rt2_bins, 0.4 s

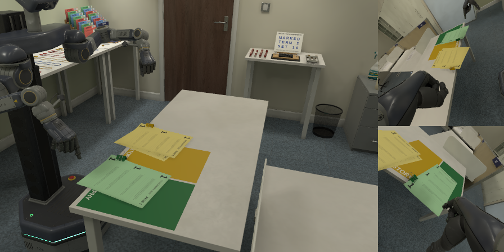R 394 -355 868, -14 1 -99, 99 -5 -14, 71, tips 15 -12 123, 15 104 124, 6 44 74, -9 40 66, -21 39 60. L 417 330 963, 1 0 -100, -65 76 -1, 0, tips 34 -65 102, 20 -42 63, 5 -41 64, -10 -37 59, -22 -37 54. Base. Camera 1112 -1167 1490, -25 86 -45, 96 29 3

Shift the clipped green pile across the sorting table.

0 130 127 127 128 129 128 68 128 128 128 128 128 128 128 128 128 128 128 128 128 128 128 130 127 127 128 129 128 255 128 128 128 128 128 128 128 128 128 128 128 128 128 128 128 204 103 128
